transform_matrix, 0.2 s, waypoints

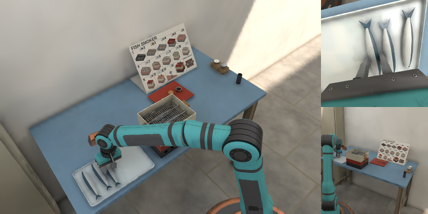R 500 558 823, -4 17 -99, -24 96 17, 30. Base. Camera -237 556 1933, 65 -24 -72, -38 -92 -3
matrix: -0.969 -0.242 -0.041 0.500 -0.246 0.955 0.165 0.558 -0.001 0.170 -0.985 0.823; gripper: 0.030
base: 0.000 0.000 0.000

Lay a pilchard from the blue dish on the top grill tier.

matrix: -0.969 -0.242 -0.042 0.500 -0.246 0.955 0.165 0.558 0.000 0.170 -0.985 0.833; gripper: 0.029
